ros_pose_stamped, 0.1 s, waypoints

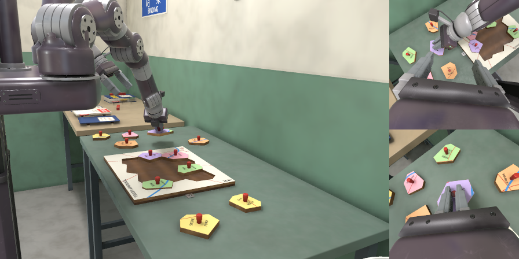R 478 321 79, 38 63 -68, 85 -52 0, 13. L 319 319 252, 55 -40 -73, -69 -71 -13, 94. Base. Camera -36 -1005 431, 45 86 -25, 89 -46 2
right_pose: {position: {x: 0.4783, y: 0.3212, z: 0.0794}, orientation: {x: -0.798, y: -0.449, z: -0.349, w: 0.197}}
right_gripper: {position: 0.0133}
left_pose: {position: {x: 0.3188, y: 0.3195, z: 0.2523}, orientation: {x: 0.854, y: -0.370, z: 0.358, w: 0.079}}
left_gripper: {position: 0.0940}
base: {forward: 0.0000, left: 0.0000, turn_left: 0.000}

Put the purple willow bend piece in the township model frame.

right_pose: {position: {x: 0.4588, y: 0.2836, z: 0.0863}, orientation: {x: -0.775, y: -0.490, z: -0.338, w: 0.214}}
right_gripper: {position: 0.0004}
left_pose: {position: {x: 0.3190, y: 0.3188, z: 0.2525}, orientation: {x: 0.854, y: -0.370, z: 0.358, w: 0.077}}
base: {forward: -0.0002, left: -0.0001, turn_left: 0.000}
